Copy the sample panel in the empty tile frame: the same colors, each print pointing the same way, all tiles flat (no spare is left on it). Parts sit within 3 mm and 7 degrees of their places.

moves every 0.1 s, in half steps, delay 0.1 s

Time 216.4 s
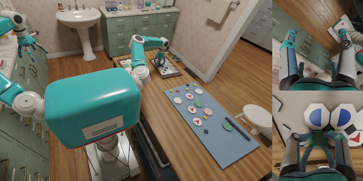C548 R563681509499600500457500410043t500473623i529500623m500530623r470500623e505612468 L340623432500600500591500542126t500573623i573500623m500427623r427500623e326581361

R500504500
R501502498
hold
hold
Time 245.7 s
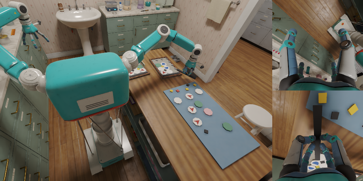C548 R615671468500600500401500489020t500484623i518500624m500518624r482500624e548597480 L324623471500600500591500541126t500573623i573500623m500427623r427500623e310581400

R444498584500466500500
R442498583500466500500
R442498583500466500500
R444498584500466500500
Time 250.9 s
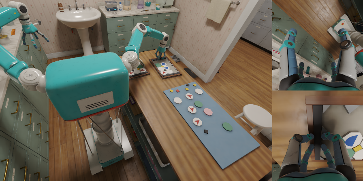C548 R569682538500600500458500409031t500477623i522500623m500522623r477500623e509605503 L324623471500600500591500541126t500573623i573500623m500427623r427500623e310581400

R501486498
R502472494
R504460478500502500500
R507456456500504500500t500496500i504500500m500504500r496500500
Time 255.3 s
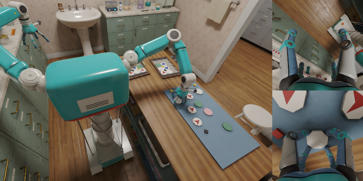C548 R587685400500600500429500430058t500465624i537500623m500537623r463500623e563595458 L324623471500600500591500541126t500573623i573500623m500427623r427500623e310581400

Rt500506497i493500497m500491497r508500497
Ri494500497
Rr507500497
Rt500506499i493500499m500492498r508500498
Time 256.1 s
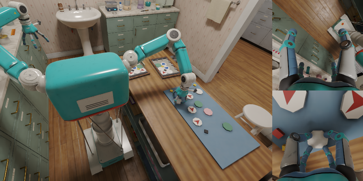C548 R587684400500600499429500430044t500473622i530500622m500530623r470500622e563594459 L324623471500600500591500541126t500573623i573500623m500427623r427500623e310581400

R500492500t500509497i486500495m500485495r514500495
R499478502t500510497i485500495m500484495r516500495
R498462520502498501500t500511496i483500494m500483494r517500494
R494456542502494501500i482500493m500481493r518500493
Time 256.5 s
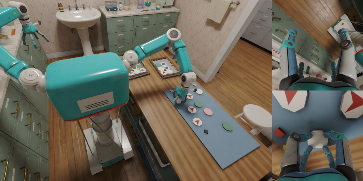C548 R587682400500600499429500430043t500473622i530500623m500530623r470500623e562594460 L324623471500600500591500541126t500573623i573500623m500427623r427500623e310581400

R491456566500494500500t500512495i481500492m500480492r520500492
R489460586500492500500t500513495i479500492m500479492r521500492
R485470600500492500500t500514494i478500491m500478491r522500491
R484482604502492501500t500515494i477500490m500476490r523500490
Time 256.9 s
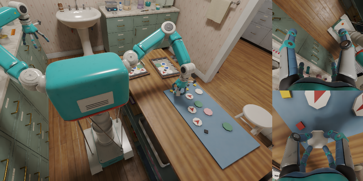C548 R586673414500600500432500426043t500473622i530500623m500530623r470500623e552586470 L324623471500600500591500541126t500573623i573500623m500427623r427500623e310581400

R486490604502492501500t500516493i476500489m500475489r525500489
R486494604499492502500t500517493i474500489m500474489r526500489e433484545
R486496604500492500500t500518492i473500488m500473488r527500488e436492542
R485498606500492500500i472500487m500472487r528500487
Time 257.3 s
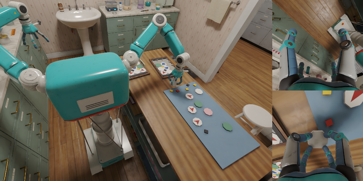C548 R582671438500600500437500422043t500473622i530500623m500530623r470500623e537580480 L324623471500600500591500541126t500573623i573500623m500427623r427500623e310581400

R487498607500492500500t500519491i471500486m500471486r529500486
R488498605500492500500t500520491i470500485m500469485r530500485
R486496604502494501500
R486496604502494501500
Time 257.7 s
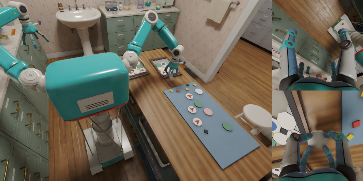C548 R580671462500600500442500419043t500473622i530500623m500530623r470500623e523579488 L324623471500600500591500541126t500573623i573500623m500427623r427500623e310581400

R486496604500492500500
R486498604500492500500
R486498604500492500500
R488498605500492500500
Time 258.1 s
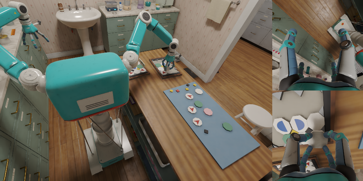C548 R576671485500600500446500416043t500473622i530500623m500530623r470500623e513582493 L324623471500600500591500541126t500573623i573500623m500427623r427500623e310581400

R487500607502492501500
R486506604502492501500
R486518596500492500500
R489528588500492500500
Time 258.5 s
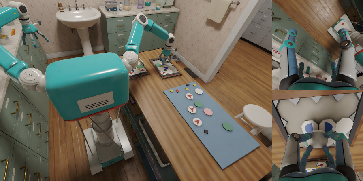C548 R573671509500600500452500412043t500473622i530500623m500530623r470500623e508588498 L324623471500600500591500541126t500573623i573500623m500427623r427500623e310581400

R492528571502492501500
R493522552502494501500
R497512532502496501500
R499506516
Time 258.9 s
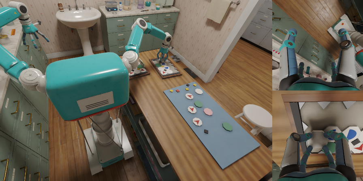C548 R571678526499600500457500410043t500473622i530500623m500530623r470500623e508597501 L324623471500600500591500541126t500573623i573500623m500427623r427500623e310581400

hold
hold
hold
hold
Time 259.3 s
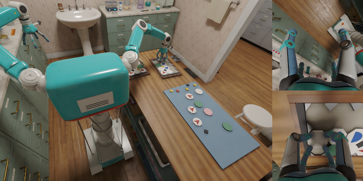C548 R571679528499600500457500410043t500473622i530500623m500530623r470500623e509598501 L324623471500600500591500541126t500573623i573500623m500427623r427500623e310581400

hold
hold
hold
R500500500501498498500
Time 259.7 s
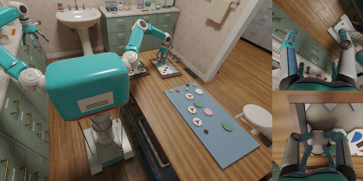C548 R571679528499600500457500410043t500473622i530500623m500530623r470500623e509598501 L324623471500600500591500541126t500573623i573500623m500427623r427500623e310581400

R500504500
R501508498
R501508498
R501506498
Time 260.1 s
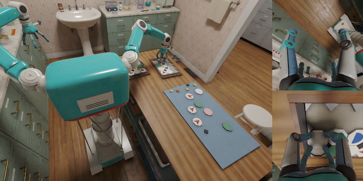C548 R571680528500600501458501409043t500473622i530500623m500530623r470500623e509599502 L324623471500600500591500541126t500573623i573500623m500427623r427500623e310581400

R501506498
R501508498
R500506500
R501502498
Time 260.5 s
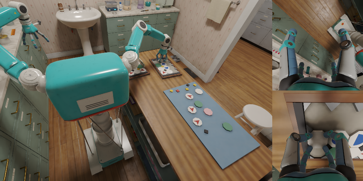C548 R571682528500600501458501409043t500473622i530500623m500530623r470500623e509600502 L324623471500600500591500541126t500573623i573500623m500427623r427500623e310581400

R501500498
hold
hold
Rt500519491i471500486m500471486r529500486
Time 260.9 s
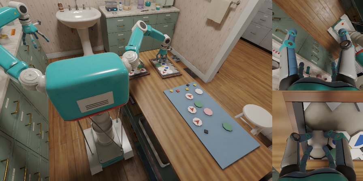C548 R571683528500600501458501409043t500473622i530500623m500530623r470500623e509600502 L324623471500600500591500541126t500573623i573500623m500427623r427500623e310581400

Rt500510496i482500493m500482493r518500493
Rt500499500i497500499m500497499r503500499
Rt500493500i504500500m500504500r496500500
Rt500492501i505500501
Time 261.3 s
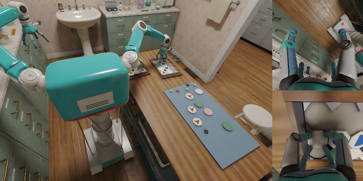C548 R571683528500600501458501409043t500473622i530500623m500530623r470500623e509600502 L324623471500600500591500541126t500573623i573500623m500427623r427500623e310581400

Rt500492501i505500501m500505501r495500501
Rt500497501i503500501r496500501
Rm500501500r498500501
Rt500501500r498500501
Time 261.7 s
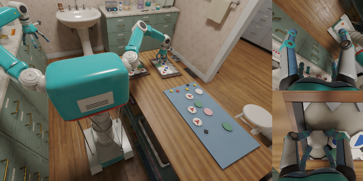C548 R571683528500600501458501409055t500465623i534500624m500534624r467500623e509600502 L324623471500600500591500541126t500573623i573500623m500427623r427500623e310581400

Ri499500500
hold
Rr497500500
hold
R501494498
R502482499
R505468491r500500501
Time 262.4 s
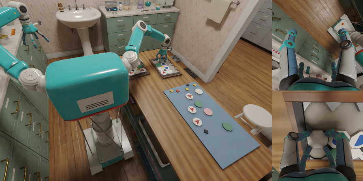C548 R571683528500600501458501409054t500466623i534500624m500534623r465500623e509600502 L324623471500600500591500541126t500573623i573500623m500427623r427500623e310581400

R510458474499500502500r501500500
R519458451t500494500i506500500m500506500r496500500
R527466429
R532478413
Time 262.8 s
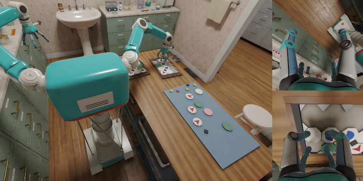C548 R573675522500600500458500409055t500465623i534500624m500534623r465500623e510594500 L324623471500600500591500541126t500573623i573500623m500427623r427500623e310581400

R534488406
R537494402498498499500
R538498401r499500500
R537498402
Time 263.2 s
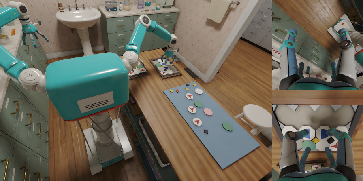C548 R580673502500600500459500409065t500460623i539500624m500539623r461500623e515588496 L324623471500600500591500541126t500573623i573500623m500427623r427500623e310581400

R537496402
R536496400
R535498402
R537498402
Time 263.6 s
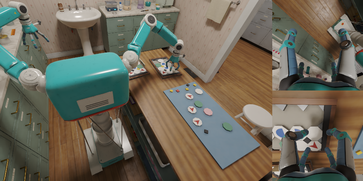C548 R588672480500600500459500409065t500460623i539500624m500539623r460500623e525584491 L324623471500600500591500541126t500573623i573500623m500427623r427500623e310581400

R537498402
R537498402500498500500
R537498402
R537496402
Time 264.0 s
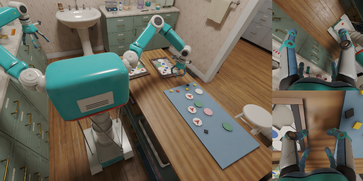C548 R596673459500600499460499409065t500460623i539500624m500539623r460500623e537584483 L324623471500600500591500541126t500573623i573500623m500427623r427500623e310581400

R537496402
R537498402
R536498404
R534504406500500500500
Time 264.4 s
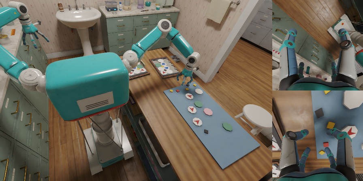C548 R604672437500600499460499408065t500460623i539500624m500539623r460500623e549587474 L324623471500600500591500541126t500573623i573500623m500427623r427500623e310581400

R533518410
R529526421
R522524440
R516518459
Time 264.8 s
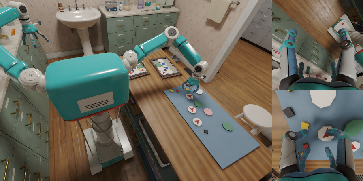C548 R611676418499600500460499408065t500460623i539500624m500539623r460500623e561594462 L324623471500600500591500541126t500573623i573500623m500427623r427500623e310581400

R509512476
R506506487
hold
hold
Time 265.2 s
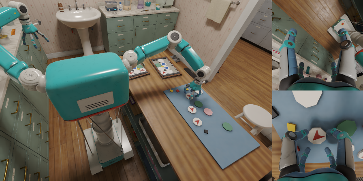C548 R613679411500600499460499408065t500460623i539500624m500539623r460500623e564597457 L324623471500600500591500541126t500573623i573500623m500427623r427500623e310581400

hold
hold
hold
R498506501502498501500
R496514505
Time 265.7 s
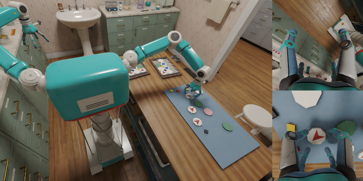C548 R613680411500600499460499408065t500460623i539500624m500539623r460500623e564597457 L324623471500600500591500541126t500573623i573500623m500427623r427500623e310581400

R499520504
R500518500
R501512498
R500506500t500504500i495500500m500496500r504500500
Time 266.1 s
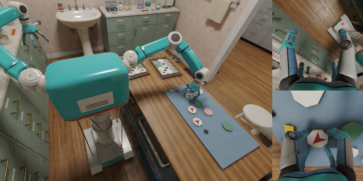C548 R613684412500600500461500408065t500460623i539500624m500539623r460500623e565598457 L324623471500600500591500541126t500573623i573500623m500427623r427500623e310581400

R500502500t500512500i487500500m500488500r512500500
Rt500512500r512500500
Rt500511500i492500500m500488500r512500500
Rt500504498i491500497m500494498r507500498
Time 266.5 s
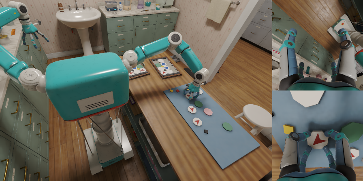C548 R613684412500600500461500408051t500468624i533500624m500532624r467500624e565598456 L324623471500600500591500541126t500573623i573500623m500427623r427500623e310581400

Ri491500496r506500497
Rt500508497i487500496m500490497r511500496
Ri487500497m500489497r512500497
Rt500508499i486500497m500487497r514500497
Rt500509498i484500496m500486496r515500496
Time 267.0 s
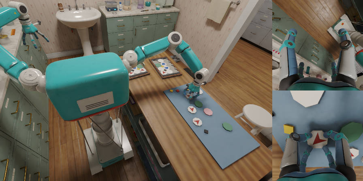C548 R613684412500600500461500408044t500472622i529500623m500529623r470500623e565598456 L324623471500600500591500541126t500573623i573500623m500427623r427500623e310581400

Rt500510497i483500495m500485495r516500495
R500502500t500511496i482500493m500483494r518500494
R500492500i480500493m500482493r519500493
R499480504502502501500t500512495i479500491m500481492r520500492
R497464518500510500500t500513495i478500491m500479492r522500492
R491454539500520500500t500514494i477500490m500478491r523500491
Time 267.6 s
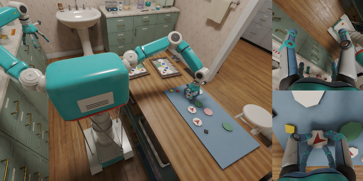C548 R613682413500600501460501408043t500473623i529500624m500529623r470500623e565597457 L324623471500600500591500541126t500573623i573500623m500427623r427500623e310581400

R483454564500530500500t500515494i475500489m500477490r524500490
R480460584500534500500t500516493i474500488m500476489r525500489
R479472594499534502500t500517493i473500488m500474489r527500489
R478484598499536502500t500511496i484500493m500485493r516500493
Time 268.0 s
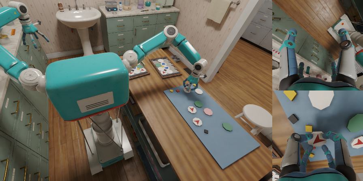C548 R610673426500600501442501418022t500482620i516500619m500517619r483500619e557591467 L324623471500600500591500541126t500573623i573500623m500427623r427500623e310581400

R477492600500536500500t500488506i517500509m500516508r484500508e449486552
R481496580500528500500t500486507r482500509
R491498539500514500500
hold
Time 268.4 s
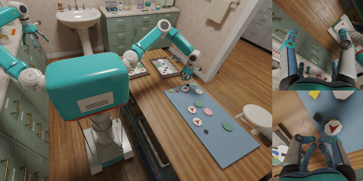C548 R605671447500600500424500435023t500480621i516500620m500517620r484500620e546587477 L324623471500600500591500541126t500573623i573500623m500427623r427500623e310581400

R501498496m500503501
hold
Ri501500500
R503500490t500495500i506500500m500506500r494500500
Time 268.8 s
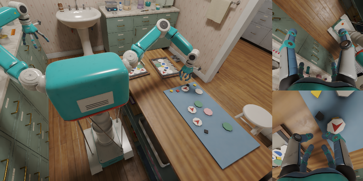C548 R605671448500600500423500436036t500475623i524500623m500525623r476500623e546587478 L324623471500600500591500541126t500573623i573500623m500427623r427500623e310581400

R513510464t500486500i515500500m500514500r486500500
R519518441t500485500i516500500m500515500r484500500
R522520431r488500500
R521516437
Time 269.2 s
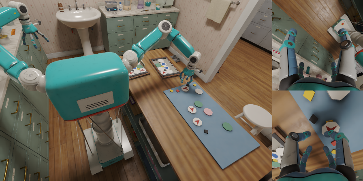C548 R607673441500600500423500436057t500464623i534500623m500535623r466500623e550589474 L324623471500600500591500541126t500573623i573500623m500427623r427500623e310581400

R512512458
R507506477
hold
hold
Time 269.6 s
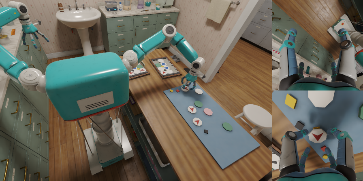C548 R610677431500600500423500436067t500459623i541500623m500540623r460500623e556592469 L324623471500600500591500541126t500573623i573500623m500427623r427500623e310581400

hold
hold
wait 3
R501500498499488496500t500501500i499500500m500499500r501500500
R499502498496474493500t500506499i491500499m500492499r509500499
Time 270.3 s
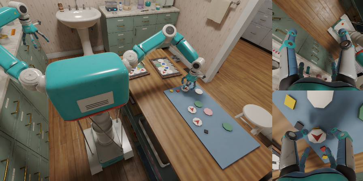C548 R610676431500600500423500436067t500459623i541500623m500540623r460500623e556592469 L324623471500600500591500541126t500573623i573500623m500427623r427500623e310581400

R496502499497470491500t500503500i497500500m500497500r502500500
R496502501498470491500t500507498i490500498m500491498r510500498
R496502499497470491500t500499500i502500500m500502500r498500500
R499502498497470491500
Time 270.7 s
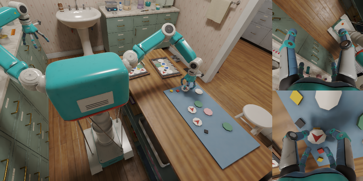C548 R609677431507600499438503421058t500464623i536500623m500536622r464500623e554590470 L324623471500600500591500541126t500573623i573500623m500427623r427500623e310581400

R498502499497470491500i504500501m500504501
R496504499498470491500
R496502499498470491500
R497502497497470491500
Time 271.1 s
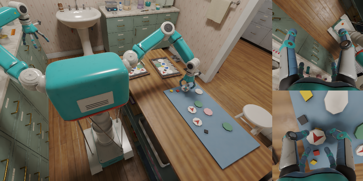C548 R609678431514599499458505409061t500462623i537500623m500537623r463500623e553588471 L324623471500600500591500541126t500573623i573500623m500427623r427500623e310581400

R497502497497470491500
R499502498497470491500
R498502499498470491500
R498504499498472493500
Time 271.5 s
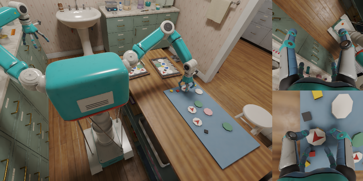C548 R608679430521598500480504402062t500462623i538500623m500538623r463500623e552587471 L324623471500600500591500541126t500573623i573500623m500427623r427500623e310581400

R501512498497482495500
R504518499
R504514499
R502508499
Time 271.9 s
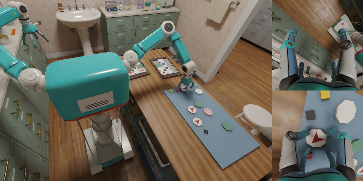C548 R609682430525597502494503400062t500462623i538500623m500538623r463500623e553587470 L324623471500600500591500541126t500573623i573500623m500427623r427500623e310581400

hold
hold
R502498501i496500500m500496500r504500500
Ri488500500m500489500r512500500
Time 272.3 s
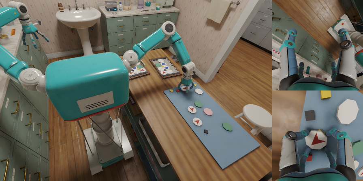C548 R609683430525597502494503400062t500462623i538500623m500538623r463500623e553587469 L324623471500600500591500541126t500573623i573500623m500427623r427500623e310581400

Ri488500500m500488500
Rt500503500i496500499m500496499r504500499
Rt500513497i484500494m500487495r516500494
Rt500521493i472500486m500475488r528500487
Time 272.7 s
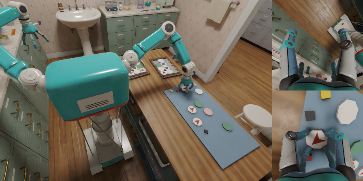C548 R609683430525597502494503400055t500462623i533500624m500531623r466500624e553587469 L324623471500600500591500541126t500573623i573500623m500427623r427500623e310581400

Rt500521493i470500486m500473488r530500487
Rt500513496i479500492m500482493r520500492
Rt500513496i478500491m500481492r522500491
Rt500514495i477500490m500480491r523500490
